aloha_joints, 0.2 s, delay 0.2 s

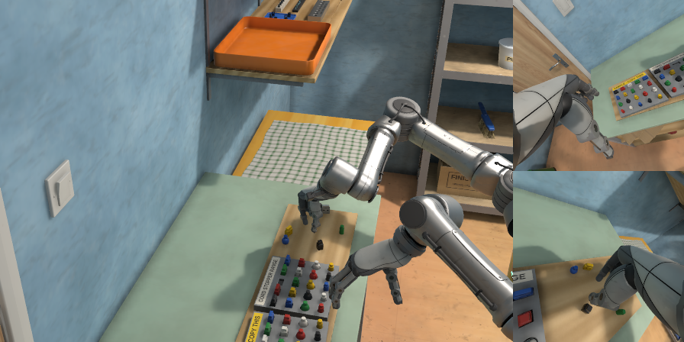R joints 91 67 -83 119 74 -102 131, 629 -287 81, -2 4 -100, 48 -87 -5, 15, tips 15 29 134, 16 73 135, 7 47 80, -11 43 71. L joints 105 82 -67 106 -88 85 -131, 549 246 279, 0 0 -100, -100 0 0, 104, tips 9 10 133, 25 -112 135, 6 -113 135, -11 -113 131. Torso joints 501. Base. Camera 751 1284 1164, 2 -86 -50, -100 -2 1
[1.831, 1.435, -1.176, 1.852, -1.542, 1.487, -2.281, 1.00, 0.009, 0.010, 0.133, 0.025, -0.112, 0.135, 0.006, -0.113, 0.135, -0.011, -0.113, 0.131, 1.583, 1.162, -1.457, 2.083, 1.284, -1.786, 2.280, 0.14, 0.015, 0.029, 0.134, 0.016, 0.073, 0.135, 0.007, 0.047, 0.080, -0.011, 0.043, 0.071, 0.501, 0.000, 0.000, 0.000]

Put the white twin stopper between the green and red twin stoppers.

[1.831, 1.434, -1.176, 1.851, -1.543, 1.487, -2.282, 1.00, 0.009, 0.010, 0.133, 0.025, -0.112, 0.135, 0.006, -0.113, 0.135, -0.011, -0.113, 0.131, 1.523, 1.354, -1.467, 2.127, 1.326, -1.870, 2.440, 0.14, 0.015, 0.029, 0.134, 0.016, 0.072, 0.135, 0.007, 0.047, 0.080, -0.011, 0.043, 0.071, 0.501, 0.000, 0.000, 0.000]
